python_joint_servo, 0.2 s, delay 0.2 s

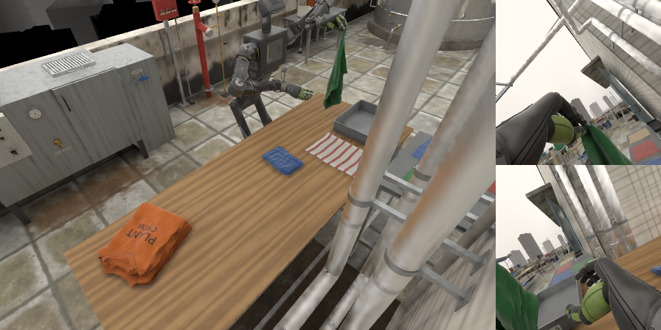R joints 66 56 -98 132 151 65 -14, 484 -99 255, 60 74 -31, 80 -54 27, 49, tips 14 15 124, 21 79 126, 4 79 126, -13 79 122, -28 81 110. L joints 144 36 -115 126 29 -83 105, 518 123 579, 89 9 -46, -45 -5 -89, 0, tips 14 -39 125, 23 -51 126, 4 -51 126, -12 -47 122, -28 -49 109. Torso joints 462. Base. Camera 1356 -1458 1113, -54 49 -68, 70 71 -4
right.servo_j([1.155, 0.975, -1.711, 2.311, 2.638, 1.127, -0.245])
right.gripper.move(0.049)
right.move_thumb(0.014, 0.015, 0.124)
right.move_index(0.021, 0.079, 0.126)
right.move_middle(0.004, 0.079, 0.126)
right.move_ring(-0.013, 0.079, 0.122)
right.move_little(-0.028, 0.081, 0.110)
left.servo_j([2.520, 0.626, -2.012, 2.192, 0.510, -1.450, 1.838])
left.gripper.move(0.000)
left.move_thumb(0.014, -0.039, 0.125)
left.move_index(0.023, -0.051, 0.126)
left.move_middle(0.004, -0.051, 0.126)
left.move_ring(-0.012, -0.047, 0.122)
left.move_little(-0.028, -0.049, 0.109)
torso.move(0.462)
base.move(0.000, 0.000, 0.000)

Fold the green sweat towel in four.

right.move_thumb(0.015, 0.015, 0.124)
right.move_middle(0.004, 0.080, 0.126)
right.move_little(-0.028, 0.082, 0.109)
left.servo_j([2.520, 0.626, -2.012, 2.193, 0.509, -1.451, 1.839])
left.move_thumb(0.019, -0.074, 0.108)
left.move_index(0.019, -0.032, 0.117)
left.move_middle(0.005, -0.041, 0.120)
left.move_ring(-0.012, -0.048, 0.122)
left.move_little(-0.028, -0.050, 0.109)
